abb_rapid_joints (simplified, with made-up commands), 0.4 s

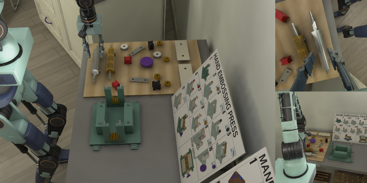R joints -29 22 -14 131 10 29 97, 373 99 84, 0 0 -100, -100 0 0, 44. Torso joints 419. Base. Camera 575 -966 1046, -1 65 -76, 100 -2 -3
MoveAbsJ [-28.6,21.8,-13.7,130.5,10.1,28.9,97.0], v10, fine, tool0;
g_MoveTo 43.7;
Set_torso [418.9];
Set_base [0.0,0.0,0.0];

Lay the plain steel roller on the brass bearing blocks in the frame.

MoveAbsJ [-27.7,24.0,-12.6,130.8,11.3,26.4,95.8], v40, fine, tool0;
Set_base [0.0,0.2,0.0];
